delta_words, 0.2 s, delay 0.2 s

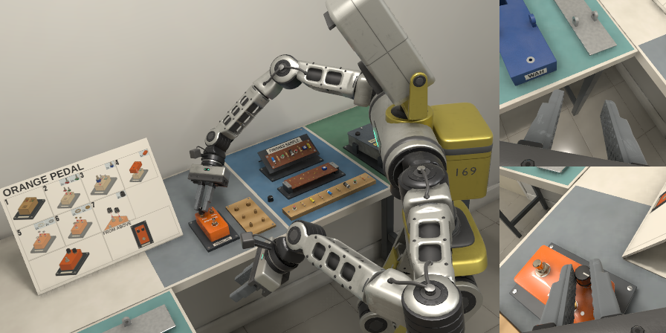R -264 906 1251, -29 59 -75, -93 0 36, 16. L -135 820 830, -72 68 14, 19 0 98, 39. Base. Camera 982, -7 53 84, 99 14 0

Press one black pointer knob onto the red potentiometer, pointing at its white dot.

R down 7 close 16 B500500500
